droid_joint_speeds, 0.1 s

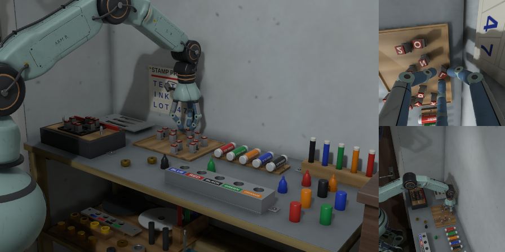R joints -5 47 66 -1 55 31, 621 55 51, 5 1 -100, 90 -43 4, 25, tips 0 -21 146, 18 11 147, -18 10 147. Torso joints 239. Base. Camera -409 -1071 517, 65 70 -29, 74 -68 1

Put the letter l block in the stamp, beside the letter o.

[0.00, 0.05, 0.02, 0.00, -0.08, 0.00, 0.82, 0.000, 0.000, 0.000, 0.000, 0.000, 0.000, 0.000, 0.000, 0.000, 0.000, 0.000, 0.000, 0.00]
